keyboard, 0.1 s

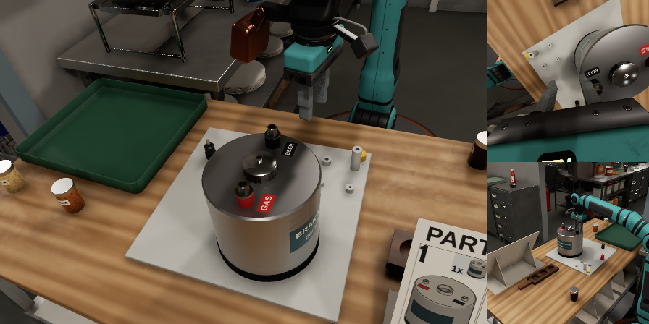R 76 387 521, 0 100 0, -56 0 -83, 44. Base. Camera 652, -8 70 71, 99 11 0

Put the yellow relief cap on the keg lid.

> d14 f14 w12 q10
